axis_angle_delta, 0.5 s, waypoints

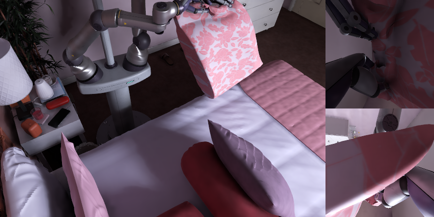R 316 461 700, 31 87 -39, -74 47 47, 7, tips 13 38 137, 23 60 137, 6 63 138, -13 61 134. L 305 599 688, 45 80 -40, -85 24 -48, 8, tips 27 -38 137, 24 -65 138, 5 -61 137, -13 -63 132. Camera 1262 -139 1264, -60 24 -77, 37 93 -1

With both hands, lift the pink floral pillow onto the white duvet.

right position: -0.3 4.2 -3.6; rotation: 0.25 0.36 -0.90 6.5; gripper: 0.0; thumb: 0.7 3.2 -1.3; index: -0.1 -1.4 -0.6; middle: 0.0 -1.0 -0.5; ring: 0.1 -0.5 -0.2
left position: -0.6 4.4 -3.4; rotation: -0.09 0.70 0.71 6.2; gripper: 0.0; thumb: -0.5 -2.9 -1.2; index: -0.2 2.1 -0.8; middle: 0.0 0.7 -0.4; ring: 0.0 -0.1 0.0
